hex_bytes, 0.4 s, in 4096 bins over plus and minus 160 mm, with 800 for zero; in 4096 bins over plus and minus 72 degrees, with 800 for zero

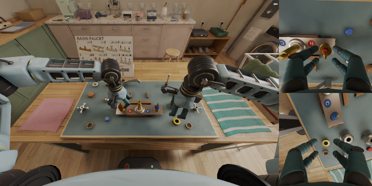R 167 384 210, -2 100 1, 30 0 95, 39, tips 19 -28 131, 19 27 131, -19 28 131, -19 -28 131. L -103 432 270, 0 100 0, -100 0 -1, 34, tips 19 25 131, 19 -25 131, -19 -25 131, -19 25 131. Base. Head 0 51. Camera 533, 0 78 63, 100 0 0

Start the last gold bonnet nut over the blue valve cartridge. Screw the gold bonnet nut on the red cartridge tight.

6CB807A688037FC73AA5A800800800800800800800800800800800800802800814800800800B22800800800800800800800800800800800800800800800800800
